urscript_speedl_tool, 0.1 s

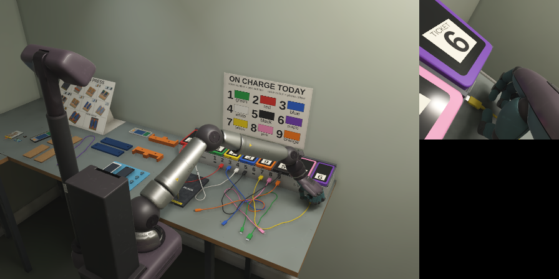R 420 971 1177, 0 100 0, 89 0 -46, 6, tips 18 32 106, 18 62 108, 6 44 75, -10 40 66, -22 39 59. Base. Camera 1802, 0 49 87, 100 0 0

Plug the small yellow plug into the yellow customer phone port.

speedl(in_tool([0.001, -0.001, 0.034, 0.00, 0.00, 0.00]), a=5)
rq_move(239)
set_thumb([0.000, 0.000, 0.000])
set_index([0.000, 0.000, 0.000])
set_middle([0.000, 0.000, 0.000])
set_ring([0.000, 0.000, 0.000])
set_little([0.000, 0.000, 0.000])
set_base([0.000, 0.000, 0.00])
